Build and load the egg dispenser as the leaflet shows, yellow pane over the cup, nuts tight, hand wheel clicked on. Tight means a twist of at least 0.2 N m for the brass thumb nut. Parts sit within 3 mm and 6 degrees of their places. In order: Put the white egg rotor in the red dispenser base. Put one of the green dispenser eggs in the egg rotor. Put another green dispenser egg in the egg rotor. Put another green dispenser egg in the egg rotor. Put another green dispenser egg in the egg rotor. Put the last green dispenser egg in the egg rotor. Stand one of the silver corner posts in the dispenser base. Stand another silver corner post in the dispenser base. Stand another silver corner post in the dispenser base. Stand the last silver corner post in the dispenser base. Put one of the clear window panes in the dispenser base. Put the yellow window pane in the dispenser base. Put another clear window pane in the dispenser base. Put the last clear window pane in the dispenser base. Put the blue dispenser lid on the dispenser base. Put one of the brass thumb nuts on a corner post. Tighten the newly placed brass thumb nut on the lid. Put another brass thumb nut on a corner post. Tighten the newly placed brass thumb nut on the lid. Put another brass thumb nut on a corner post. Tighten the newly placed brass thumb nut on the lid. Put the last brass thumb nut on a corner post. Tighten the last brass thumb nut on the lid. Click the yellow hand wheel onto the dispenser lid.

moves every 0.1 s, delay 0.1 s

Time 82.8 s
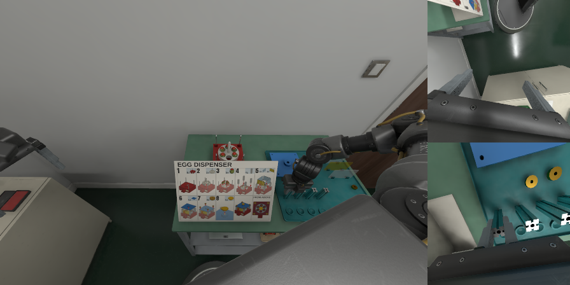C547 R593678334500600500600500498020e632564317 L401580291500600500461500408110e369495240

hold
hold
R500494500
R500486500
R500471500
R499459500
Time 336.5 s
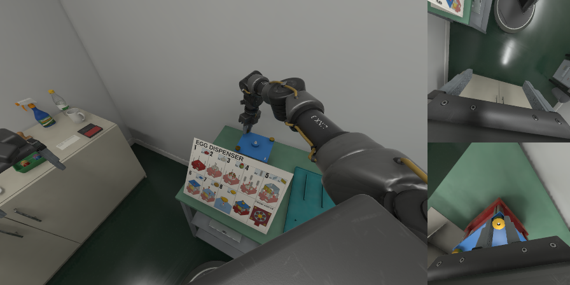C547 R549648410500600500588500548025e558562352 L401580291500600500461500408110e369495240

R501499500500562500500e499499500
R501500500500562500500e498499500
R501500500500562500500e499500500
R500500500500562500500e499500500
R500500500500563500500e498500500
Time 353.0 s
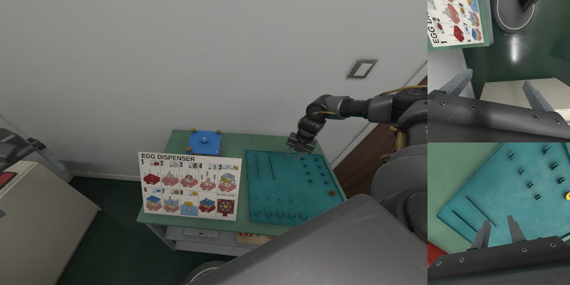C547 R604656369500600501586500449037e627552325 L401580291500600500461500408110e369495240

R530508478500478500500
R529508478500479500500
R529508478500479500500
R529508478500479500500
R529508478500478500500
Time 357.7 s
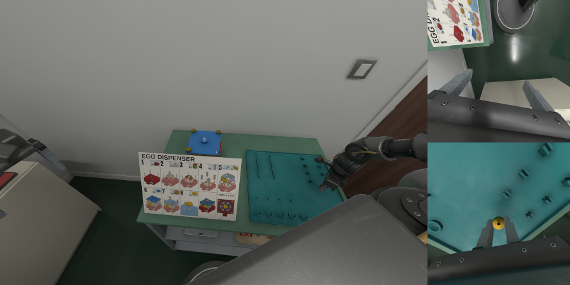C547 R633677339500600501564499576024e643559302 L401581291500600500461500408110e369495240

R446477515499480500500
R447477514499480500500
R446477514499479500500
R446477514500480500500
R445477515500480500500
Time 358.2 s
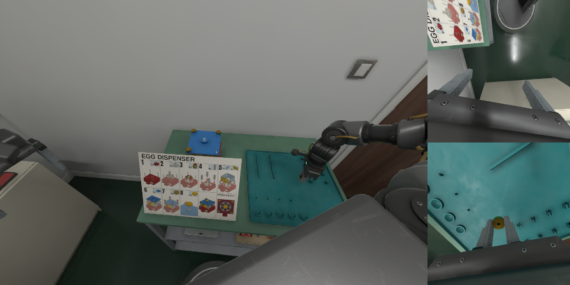C547 R609667346501600500537499593024e638558310 L401581291500600500461500408110e369495240

R445477514500480500500
R447477514499479500500
R445477515500479501500e466490535
R446477514500480500500e464487534
R447477514500480500500e462487532
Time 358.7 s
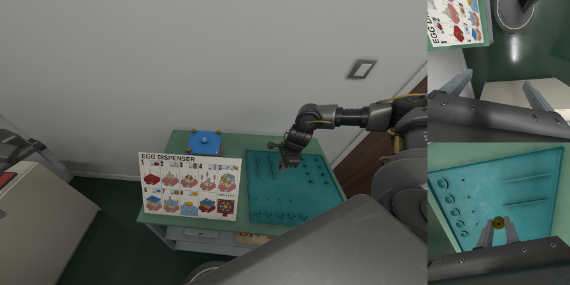C547 R583655353500600500503500600024e625557326 L401581291500600500461500408110e369495240

R448478513499480500500
R449479513499480500500
R450481513500481500500
R449483514500481500500
R446485514500481500500e452486523
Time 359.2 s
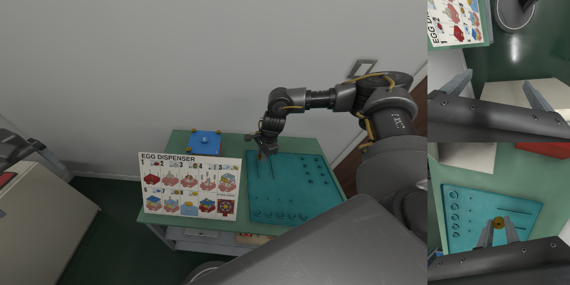C547 R555644361500600500466500594024e606551340 L401580291500600500461500408110e369495240

R444486515500481500500e447483521
R443487515501481500500e443478517
R443488515501480500500e443481513
R443487515500479500500e443484509
R445487514500480501500
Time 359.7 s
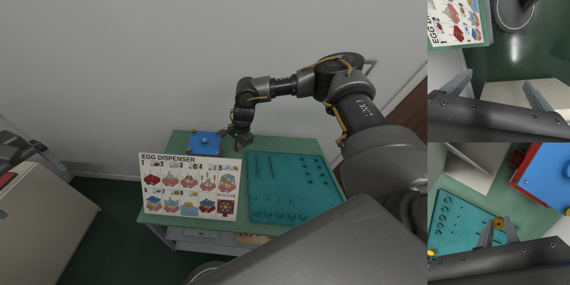C547 R527637368500600501437500578024e580543350 L401581291500600500461500408110e369495240

R453494512500483501500
R464501509501487500500
R479509506500492500500
R490512503
R498510501
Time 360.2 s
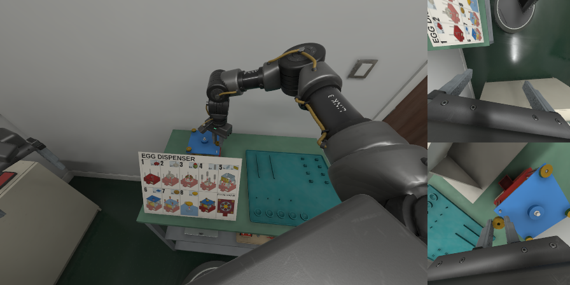C547 R507635374500600500419500559024e558541352 L401580291500600500461500408110e369495240

R501504500
hold
hold
hold
hold
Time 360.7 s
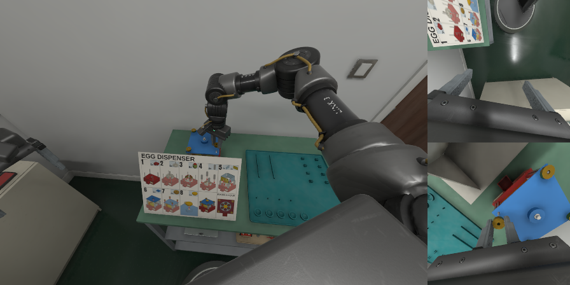C547 R506638374500600500419500558024e557543352 L401580291500600500461500408110e369495240

hold
hold
R500504500500498500500
R500509500500495500500
R500516500500494500500
R500520500500495500500
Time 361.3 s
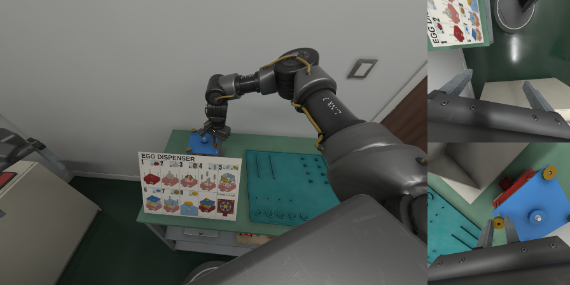C547 R506639374500600500417500556024e557544352 L401580291500600500461500408110e369495240

R500519499
R500514499
R499510500
R500508500
hold
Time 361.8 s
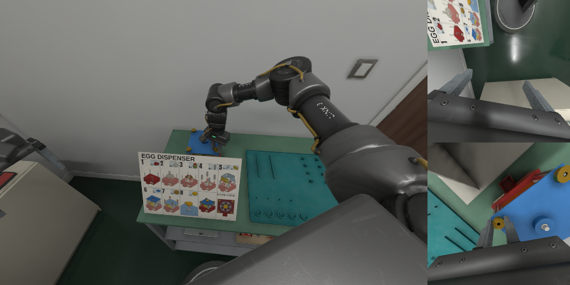C547 R506647374500600500415500552024e555549352 L401580291500600500461500408110e369495240

hold
hold
R499501500500523500500
R499501500500546500500
R499501500500561500500
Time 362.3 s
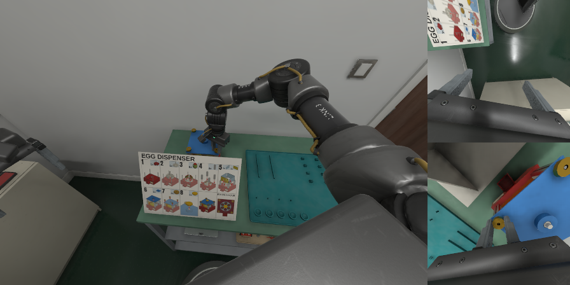C547 R506648374500600500425500566024e555550352 L401580291500600500461500408110e369495240

R499501500500563500500
R499501500500563500500e502510500
R499501500500563500500e500503500
R499501500500562500500e499499500
R499501500500562500500
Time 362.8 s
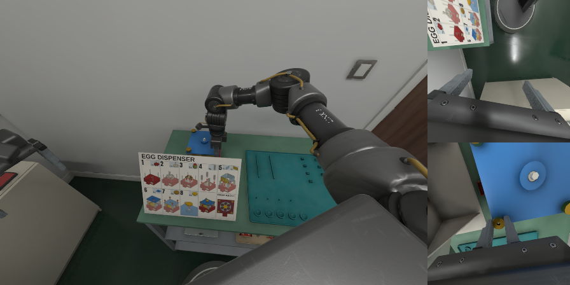C547 R506649374500600500520500598024e557555352 L401581291500600500461500408110e369495240

R499501500500562500500e499502501
R499501500500563500500e500501500
R499501501500563500500e499499500
R499501501500563500500e498501501
R499501501500562500500e498500501
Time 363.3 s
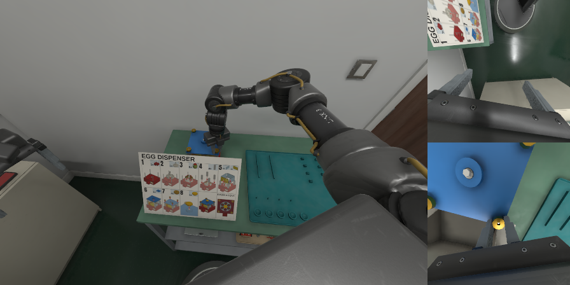C547 R506649374500600500595500532024e557555352 L401581291500600500461500408110e369495240

R499501501500562500500e500502500
R500501501500562500500e499499501
R500501501500563500500
R500501501500562500500e499500501
R500501501500562500500e499502501
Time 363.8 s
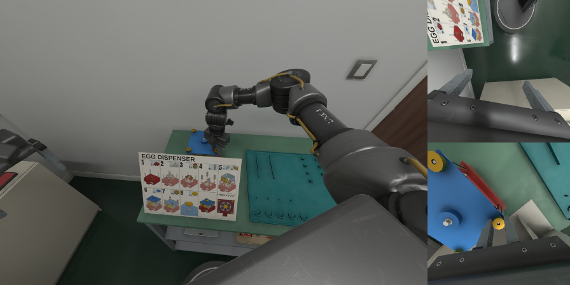C547 R506649374500600500575500434024e557556352 L401581291500600500461500408110e369495240

R500501500500562500500e498497501
R500501500500563500500
R500501500500562500500e500499500
R500501500500563500500
R500501500500563500500e499498500
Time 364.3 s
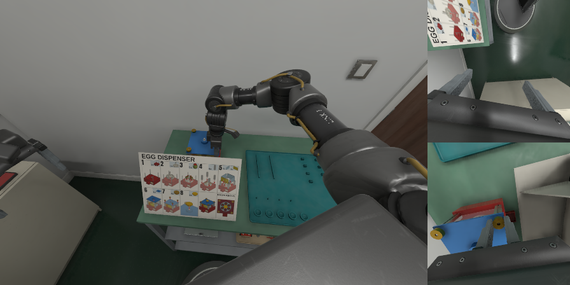C547 R506649374500600500481500402024e557556352 L401581291500600500461500408110e369495240

R500501500500562500500
R500501500500561500500e499498500
R500501500500558500510
R500501500500538500508
R500501499500513500500
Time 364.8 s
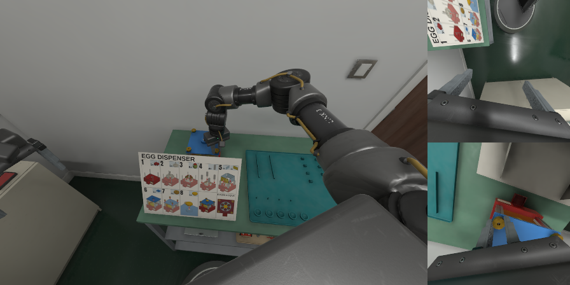C547 R506648374500600500407500464025e557555352 L401580291500600500461500408110e369495240

R501500500500480500500e499492500
R501499500500455501500
R500499500500441500500
R500500499500439500500
R500499500500439500500e495486501
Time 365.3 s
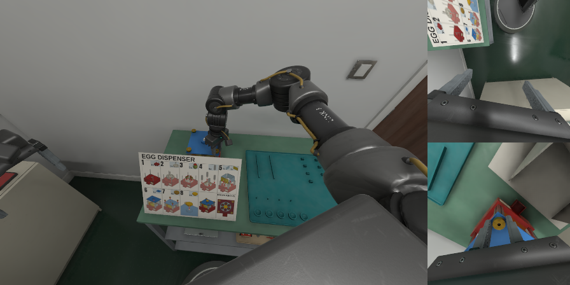C547 R506649374500600500438500422032e557554352 L401581291500600500461500408110e369495240

R500499500500438500500
R500499500500438500500
R500500499500438500500e493487499
R501500500500438500500
R500500500500439500500e494492499
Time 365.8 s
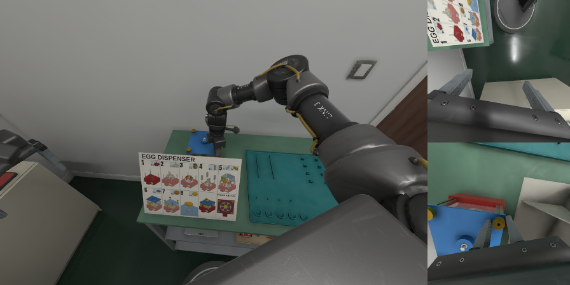C547 R506649374500600500537500407032e554547352 L401581291500600500461500408110e369495240

R500500500500439500500e499497500
R500500500500438500500e499499500
R501500500500438500500e500501500
R500499500500438500500
R500500500500439500500e499500500
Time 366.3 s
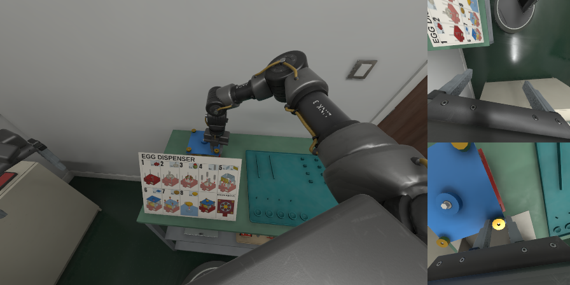C547 R506649374500600499597500475032e552545352 L401581291500600500461500408110e369495240

R500499500500439500500e500501500
R501501500500439500500e500501500
R500500500500438500500e503501501
R500500500500439500500
R500500500500438500500e500500500
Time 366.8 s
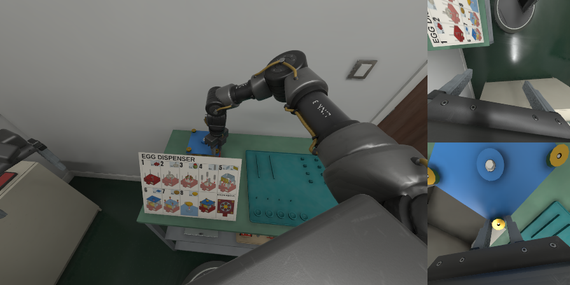C547 R506649374501600500563500578032e552545352 L401581291500600500461500408110e369495240

R500499500500438500500e501501500
R500500500500438501500
R500500500500439500500e501500500
R500500500500439500500
R500500499500438500500e500500500
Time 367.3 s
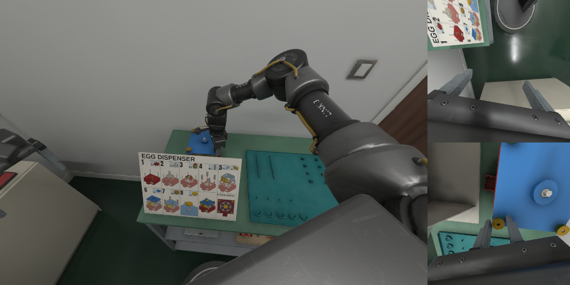C547 R506648374500600501464499593032e552544352 L401580291500600500461500408110e369495240

R500499500500442500486
R501500500500461500500
hold
hold
hold
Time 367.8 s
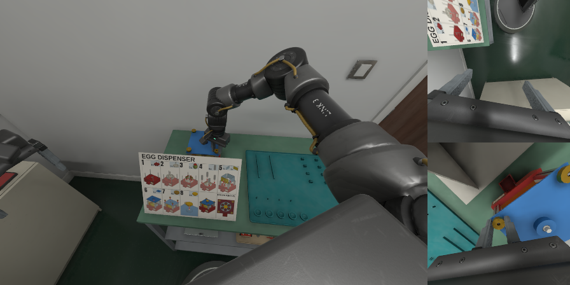C547 R506649374500600501415499552025e552543352 L401581291500600500461500408110e369495240

R500500500500500500492
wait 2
R500500500500524500500
R500500500500547500500
R500500500500560500500
R500500500500561500500
R500500500500562500500
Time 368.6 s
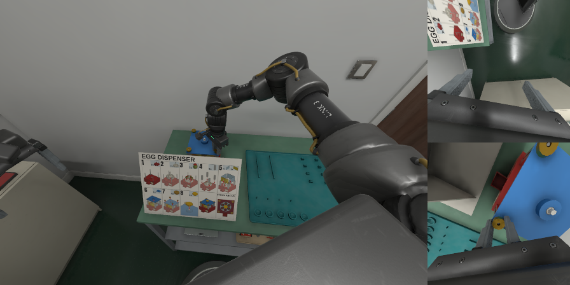C547 R506649374500600501450500586025e553547352 L401581291500600500461500408110e369495240

R500500500500563500500
R500500500500563500500
R500500500500561500500
R500500500500562500500
R500500500501561500500e502505500
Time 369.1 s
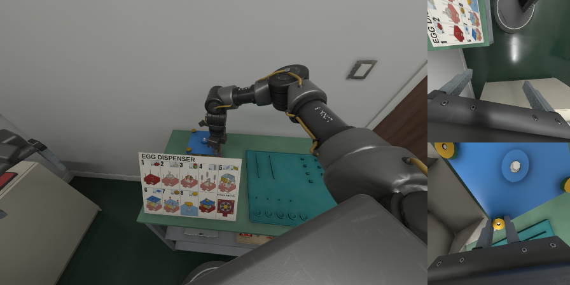C547 R506649374501600500550500587025e556554352 L401581291500600500461500408110e369495240

R500499500501561500500
R500499500500561500500e499498501
R500499500500563500500
R500499501500562500500e500498500
R500499501500562500500e502500499
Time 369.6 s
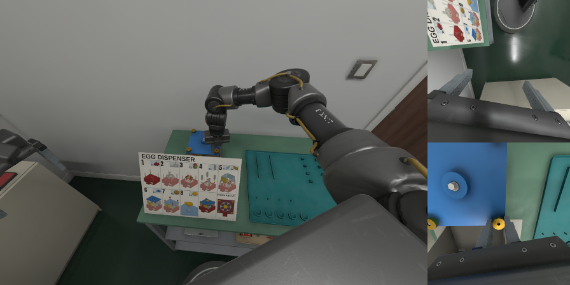C547 R506649374500600499599500512024e557556352 L401581291500600500461500408110e369495240

R500499501501561500500e500496500
R500499500501562500500
R500499500500562500500e501499500
R500499500500562500500e500500500
R500499500500562500500e499496500
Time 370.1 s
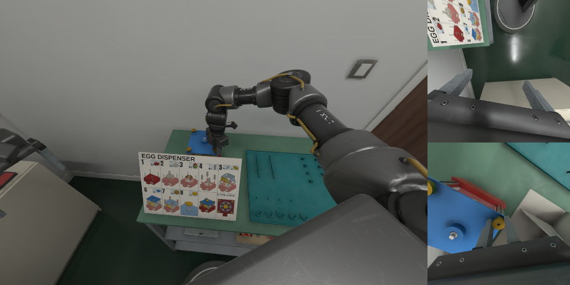C547 R506649374500600500551500414024e558556352 L401581291500600500461500408110e369495240

R500499500500562500500
R500499500500562500504e499499501
R500499500500562500500
R500499500500562500500e499496500
R500499500500562500500
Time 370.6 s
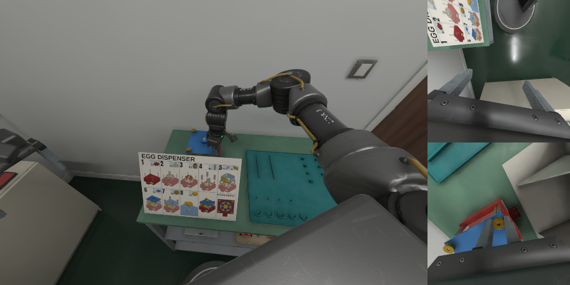C547 R506649374500600500451500413024e557556352 L401581291500600500461500408110e369495240

R500499500500558500510
R500499500500538500507e501504500
R501500500500513500500
R500500499500479500500
R500500499500454500500
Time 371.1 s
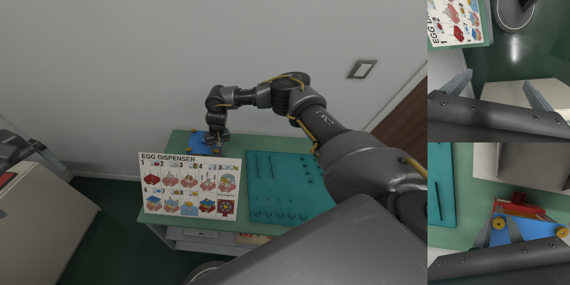C547 R506649374500600500405500469031e558557352 L401581291500600500461500408110e369495240

R500500499500441500500
R501500500500439500500e497488500
R500500500500439500500
R500499500500438500500
R500500499500439500500e493485499
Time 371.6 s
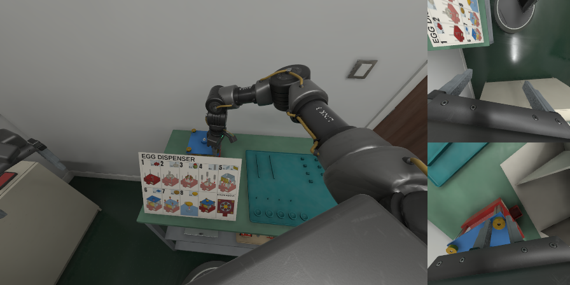C547 R506649374500600500465500406031e556552352 L401581291500600500461500408110e369495240

R500499500500438500500
R500499500500438500500
R500500500500438500500
R500500500500439500500e494492499
R501500500500439500500e499498500
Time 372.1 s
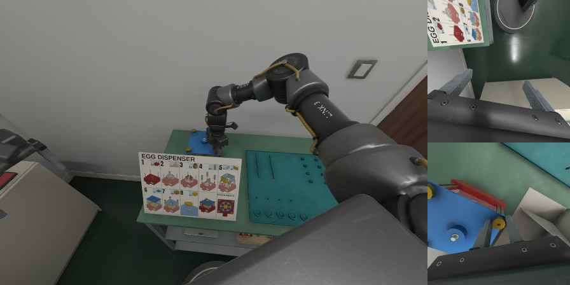C547 R506649374500600500556500417031e553546352 L401581291500600500461500408110e369495240

R501499500500439500500
R501500500500438500500e500500500
R500500500500438500500e500500500
R500500500500438500500e501503500
R500499500500438500500e500500500
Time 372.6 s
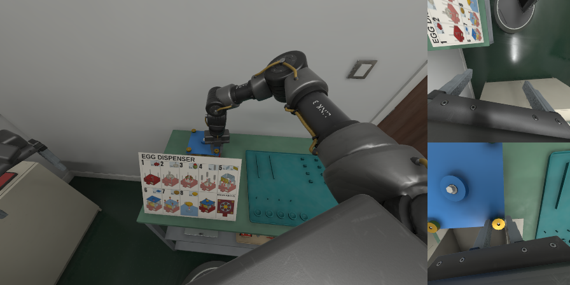C547 R506649374500600500599500516031e552545352 L401581291500600500461500408110e369495240

R500500500500439500500
R500499500500439500500e500500500
R500500500500438500500
R500501500500439500500e503502501
R500500500500439500500e501500500
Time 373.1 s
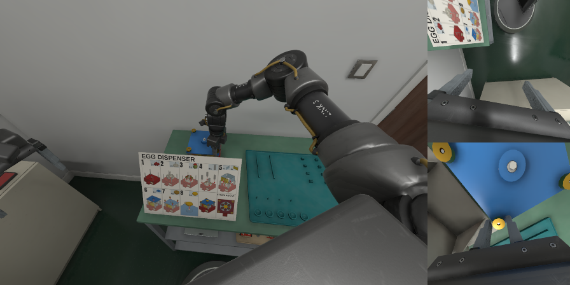C547 R506649374501600500535500594031e552545352 L401581291500600500461500408110e369495240

R500500500500438500500e501501500
R500500500500438500500e501500500
R500499500499438500500
R501500499499442500486
R500499500500461500500
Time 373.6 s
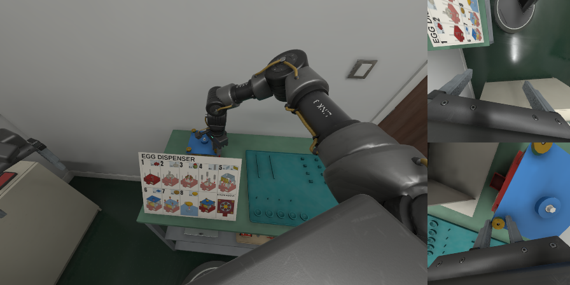C547 R506649374500600500437500578031e552544352 L401581291500600500461500408110e369495240

hold
hold
hold
hold
hold
R500500499500523500500
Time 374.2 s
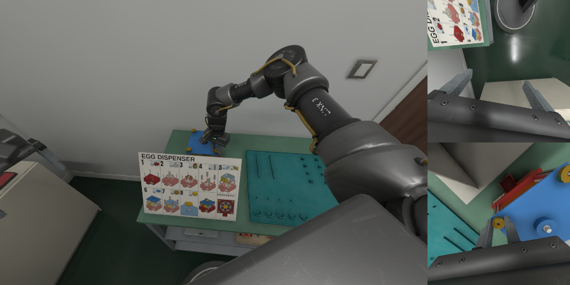C547 R506649374500600500415500552025e551542351 L401581291500600500461500408110e369495240

R500500499500547500500
R500500499500561500500
R500500499500562501500
R500500500500563501500
R499500500500561500500
